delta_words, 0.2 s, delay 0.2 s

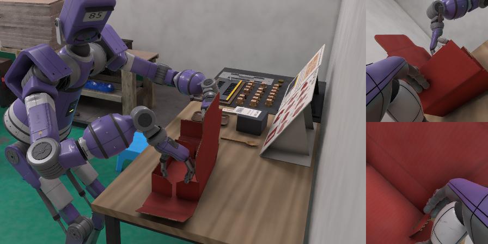R 2 679 1031, -1 100 0, 100 1 -9, 52, tips 14 14 124, 21 81 125, 4 81 124, -12 83 122. L 120 674 1348, 7 80 -60, 15 59 80, 70, tips 15 -4 125, 21 -89 126, 4 -90 125, -12 -90 122. Base. Camera 764, 2 43 90, 100 -4 0

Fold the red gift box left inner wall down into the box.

R left 1 down 4 tipaway 0 open 1t501499500i500500500m500501501r500500500 L left 12 up 12 near 54 tipnear 2 cw 6 open 7t500503500i501495500m500497501r500496500 B500500500
